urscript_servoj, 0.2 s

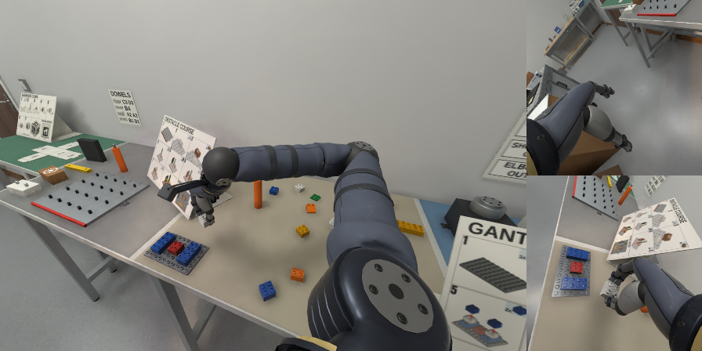R joints 102 78 -92 131 64 -83 70, 460 -321 122, 0 -1 -100, 96 -28 0, 25, tips 15 26 124, 23 66 125, 6 67 125, -10 43 56, -22 42 51. L joints 88 70 -59 124 76 -92 50, 471 287 207, 0 0 -100, -100 0 0, 96, tips 15 12 123, 23 -106 124, 6 -106 125, -10 -40 67, -21 -39 60. Torso joints 626. Base. Head -56 31. Camera 101 -74 499, 48 -71 -52, -82 -57 0
servoj([1.7869, 1.3546, -1.6083, 2.2883, 1.1133, -1.4489, 1.2252]) # right
rq_move(188) # right
set_thumb([0.015, 0.026, 0.124]) # right
set_index([0.023, 0.066, 0.125]) # right
set_middle([0.006, 0.067, 0.125]) # right
set_ring([-0.010, 0.043, 0.056]) # right
set_little([-0.022, 0.042, 0.051]) # right
servoj([1.5283, 1.2168, -1.0219, 2.1641, 1.3274, -1.6076, 0.8804]) # left
rq_move(0) # left
set_thumb([0.015, 0.012, 0.123]) # left
set_index([0.023, -0.106, 0.124]) # left
set_middle([0.006, -0.106, 0.125]) # left
set_ring([-0.010, -0.040, 0.067]) # left
set_little([-0.021, -0.039, 0.060]) # left
set_torso([0.626])
set_base([0.000, 0.000, 0.0000])
set_head([-0.9688, 0.5444])

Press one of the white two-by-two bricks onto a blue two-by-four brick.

servoj([1.7262, 1.3416, -1.6227, 2.2787, 1.1065, -1.2725, 1.0540]) # right
rq_move(227) # right
set_thumb([0.019, 0.062, 0.108]) # right
set_index([0.021, 0.046, 0.118]) # right
set_middle([0.005, 0.049, 0.118]) # right
set_ring([-0.010, 0.044, 0.056]) # right
set_little([-0.021, 0.042, 0.051]) # right
servoj([1.5279, 1.2172, -1.0220, 2.1635, 1.3273, -1.6068, 0.8797]) # left
set_base([0.000, 0.000, -0.0004])
